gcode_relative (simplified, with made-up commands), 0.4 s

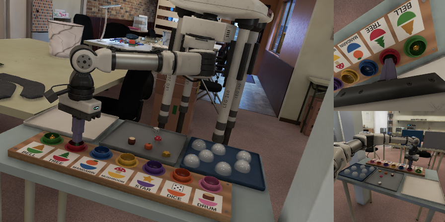R 863 -76 51, 0 0 -100, 0 -100 0, 0. Base. Camera 1405 417 411, -87 -38 -32, -45 88 17

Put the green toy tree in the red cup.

G91 G1 X0.4 Y-1.1 Z2.0
